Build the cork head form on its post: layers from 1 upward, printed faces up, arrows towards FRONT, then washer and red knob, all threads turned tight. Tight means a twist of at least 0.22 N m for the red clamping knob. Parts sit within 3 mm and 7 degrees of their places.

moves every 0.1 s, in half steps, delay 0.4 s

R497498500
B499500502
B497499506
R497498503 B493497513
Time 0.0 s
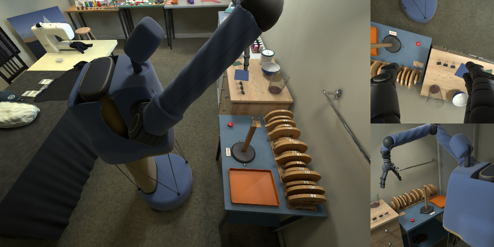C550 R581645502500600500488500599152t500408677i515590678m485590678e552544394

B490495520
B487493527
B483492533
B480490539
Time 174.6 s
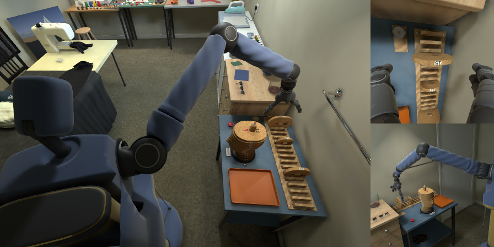C550 R655718457521598498598479493152t500397670i515602671m485602671e536583438

R515576498t500503502i500494503m500496503e545566497
R515576495t500503502i500496502m500496502
R512568495501498498500t500503502m500497502
R508550497t500499500i500501500m500499501
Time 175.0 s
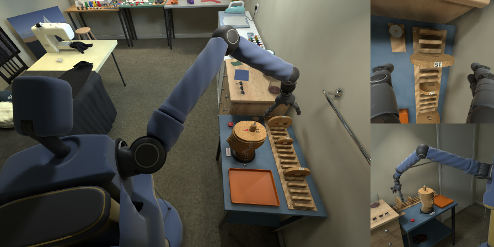C550 R657727457521598498598479493152t500399671i515598674m485598674e541588437

R505532497t500504502i500496501m500495502
R501514498t500502501i500499500m500499500
hold
Ri500502499m500502499
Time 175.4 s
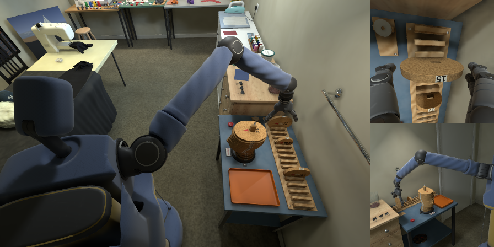C550 R660742456521598498598479494152t500402673i515595676m485595676e546599438

Ri500502500
Rt500504502i500499501m500498501
Rt500512502i500490502m500490502
Rt500514502i500488502
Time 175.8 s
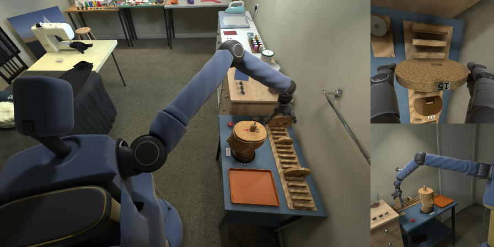C550 R661744456521598498598479494152t500404674i515594676m485594676e547601438

Rt500511501i500490501m500489501
Rt500503503i500497502m500496502
Rt500509505i500492504m500491504
Rt500517507i500487505m500487505
Rt500519506i500486505m500486505
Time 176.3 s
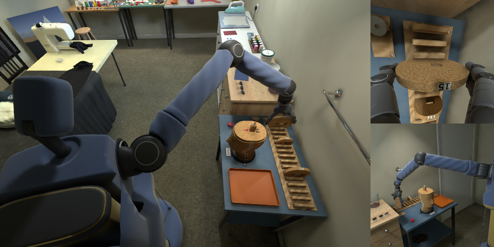C550 R661744456521598499598479494152t500411675i515588677m485588677e547601438

Rt500519505i500486504m500486504
R498496499
R498492499
R496472499
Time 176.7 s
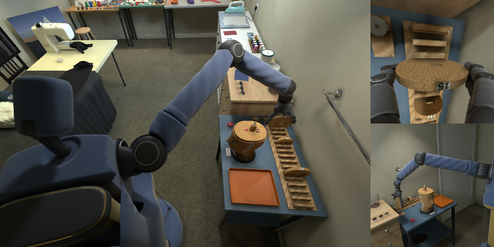C550 R660744456521598499598479494152t500412677i515587678m485586678e547601438

R487448499e495474493
R469414502e477446496
R452388503e459430501
R442370502e444422504
R439366500497500500500e438422501
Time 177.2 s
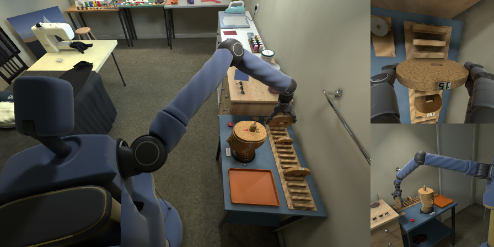C550 R660740456521598499598479494152t500412677i515587678m485586678e545597438

R437366493487500499500e426434512
R437370484474500499500e411456528
R436382470454500497500e397498556
R439398457439498494500e392540578
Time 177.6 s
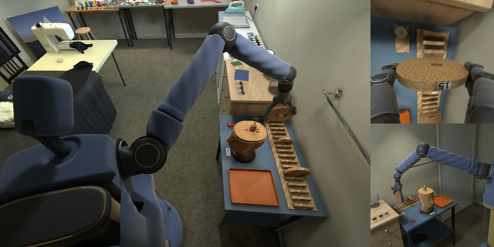C550 R649715457522598499597478494152t500412677i515587678m485586678e531578439

R441410449429496493500e391574588
R441416446426496494500e395598589
R440428444429496496500e405606579
R437438445433496497500e411618571
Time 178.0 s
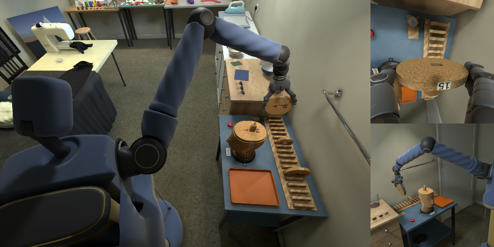C550 R636691450525593473597474501152t500412677i515587678m485586678e507573449

R433452443438498501500
R427466444441502504500
R424480444444504507500
R420492443445508508500
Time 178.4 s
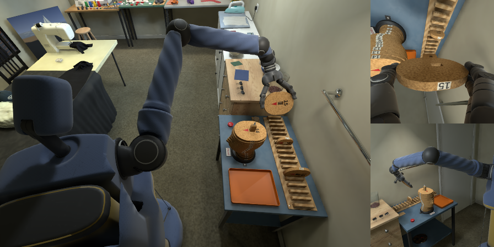C550 R625676438530569434595475517152t500412677i515587678m485586678e484591464

R417502440447510506500e441660528
R411510438448512508500
R404520437449516506500
R413522442456516504500
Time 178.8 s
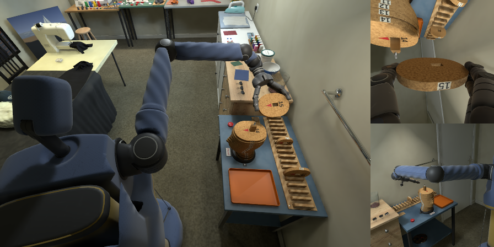C550 R609670426527540413596486524152t500412677i515587678m485586678e466620474

R435520456466514502500
R460512470479510503500
hold
R494500495497502500500
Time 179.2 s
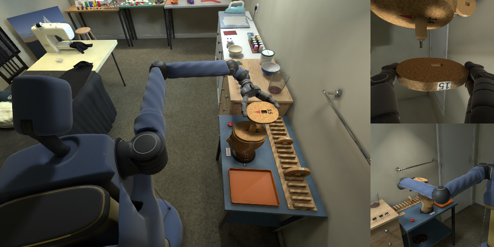C550 R591673414518510402598497518152t500412677i515587678m485586678e453652476

hold
hold
hold
R500526497500502500500
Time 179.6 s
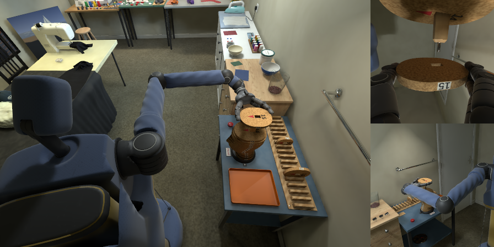C550 R586675410514500401599500514152t500412677i515587678m485586678e450662475

R500554500
R500560500e517494502
R500548497e514494502
R498530496e513496501
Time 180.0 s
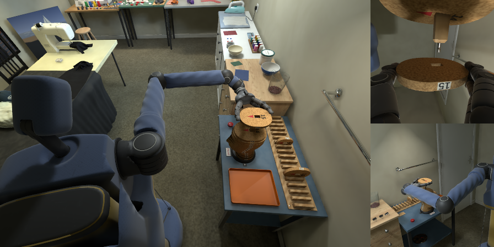C550 R585677410514500401599500514152t500412677i515587678m485586678e451661475

R498518496e513498501
R498510499e510496501
R498508499e510498501
R498508499e510500501
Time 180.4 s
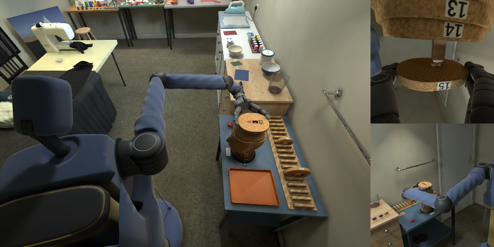C550 R586688411513500401599500513152t500412677i515587678m485586678e452661475

R498512496e510500498
R497526497i500484504e514500502
R497536497e517502502
R498526499e516500500
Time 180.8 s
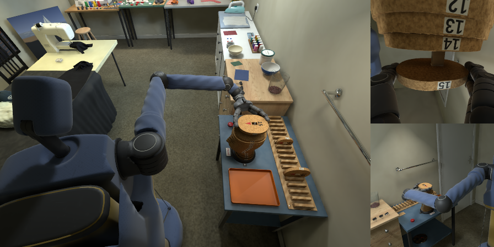C550 R586691411514500401599500514152t500412677i515587678m485586678e453661475

Re511496502
R497496497
hold
Rt500513504i500488504m500490503
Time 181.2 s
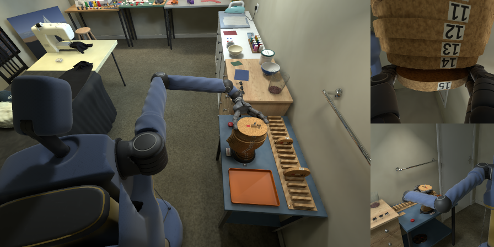C550 R586697411514500401599500514152t500413677i515587678m485586678e454662475

R498496499t500504501i500496501m500497501
R499496502t500499500i500501500m500501500
Rt500498500i500502500m500502500
R497496503t500497500i500503500m500503500
R497498503t500496499i500503499m500504499
R498498506t500495498i500504498m500506498
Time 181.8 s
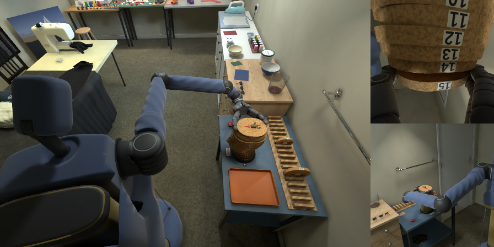C550 R586697411514500401599500514152t500412677i515588678m485587678e454661475

R498496506t500496498m500504498
R496494507
R495480514503500500500i500501500
R496462526506500500500i500500501
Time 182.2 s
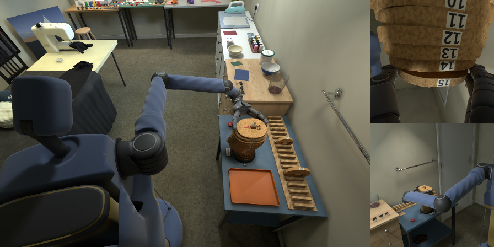C550 R585697412514500401599500514152t500408676i515592677m485591678e454661475

R507440538511500499500
R526426544520500499500
R562426536534498498500i500499500
R599434520544496496500
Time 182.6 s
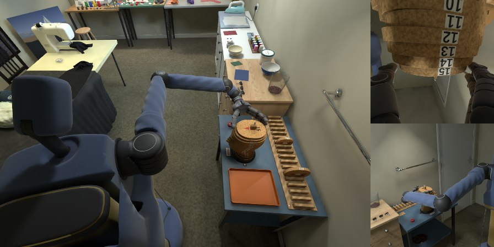C550 R585695415514501401599500514152t500405675i515595675m485594676e454656475

R621448502549496495500e618338478
R624462489552498495500e629342462
R618482465555500495500e634352447
R614502443555502498500
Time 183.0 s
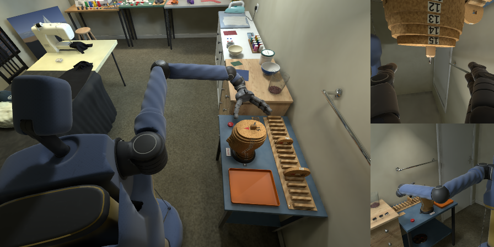C550 R594682424515519403599496514152t500404674i515594676m485594676e465631476

R604520421552506501500
R595536407551508502500
R581550395550506504500e640418407
R569558391550504504500
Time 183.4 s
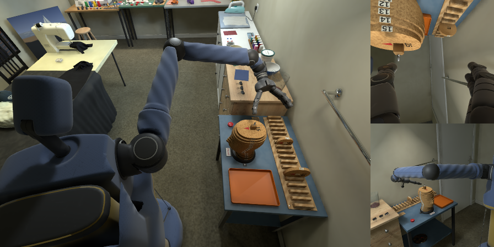C550 R619677421515552416599489511152t500404674i515594676m485594676e491600466

R555564389550502501500
R545568385548502497500e613458405
R531576386548498494500e604466405
R518582385549498490500e599476406
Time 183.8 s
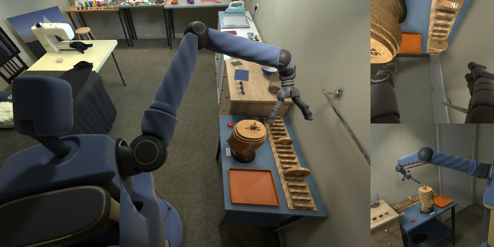C550 R639686403509579439599490501152t500404674i515594676m485594676e519581448

R506582391546498484500e589488411
R498576400541498483500e584498414
R492560424532498485500e572506427
R492542445523498489500
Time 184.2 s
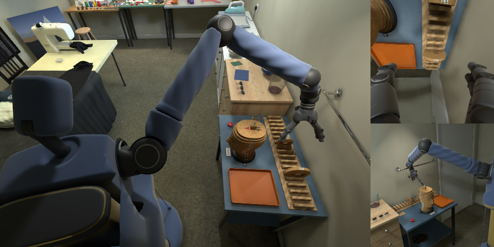C550 R648701382509594469599489497152t500404675i515594676m485594676e539572429

R494522471514500493500
R496508486
hold
hold
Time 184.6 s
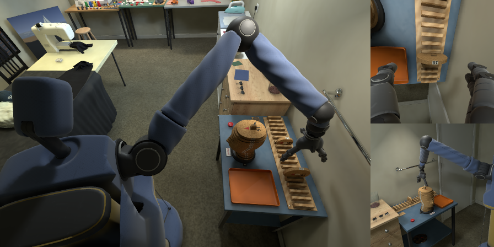C550 R649716365519598495598481494152t500404675i515594676m485594676e552571415

R504522495t500504502i500498501m500499501
R510550495t500506502i500489502m500491502
R515576495m500490502e547554486
R517586496e551558481
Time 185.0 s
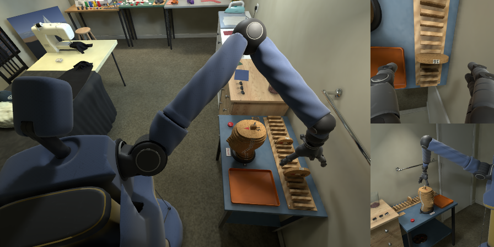C550 R649718362521598499598479493152t500404675i515594676m485594676e554571413

R515586498m500496500e550560480
R514578496t500505500e546558481
R511560496m500499500e536548483
R508540497t500501501i500498501m500498501e529534483
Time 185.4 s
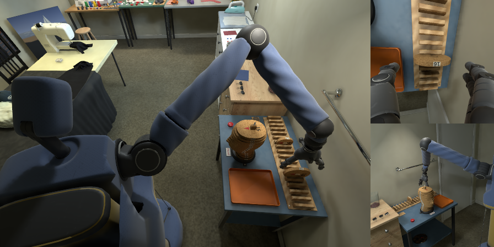C550 R651730362520598499598480493152t500410677i515584678m485586678e562580411

R503518500t500505502i500494502m500495502
Rt500501500i500499500m500501500
Ri500501499
Ri500503499m500503499
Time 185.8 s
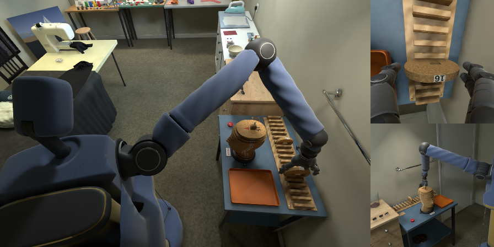C550 R655746361520598499598480493146t500415677i515583678m485583678e568588408

Rt500502499i500497499m500497499
Rt500511500i500488500m500488500
Rt500512500m500488500
Rt500510500i500489500m500488500
